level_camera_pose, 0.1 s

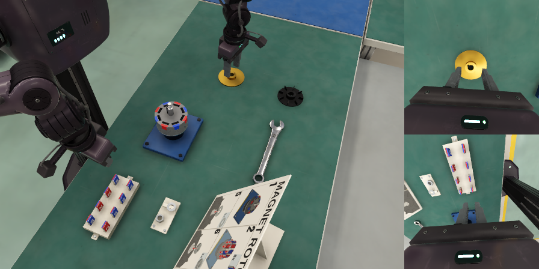R -242 662 390, 8 98 17, -88 -1 47, 15. L 90 766 800, 0 100 0, -57 0 -82, 48. Base. Camera 812, -1 82 57, 100 1 0
R439666347508598517412499547015 L522692450500600500443500418048 B500500500

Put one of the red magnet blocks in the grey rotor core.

R438666345504599509410500543015
